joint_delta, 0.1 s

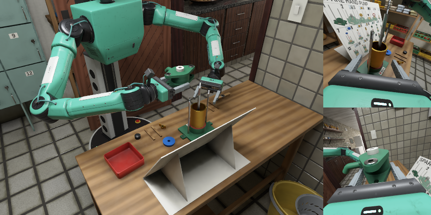R joints 49 45 -47 96 -42 42 -70, 651 -115 324, 21 98 1, 98 -21 -1, 76. L joints 71 45 -95 92 -25 23 -88, 654 74 146, 26 -90 -34, -96 -27 -1, 90. Torso joints 629. Base. Camera 1154 -720 768, -57 57 -59, 72 69 -3

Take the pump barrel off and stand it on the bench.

R477544525503545533470484 L499500500500500500500500 B500500500
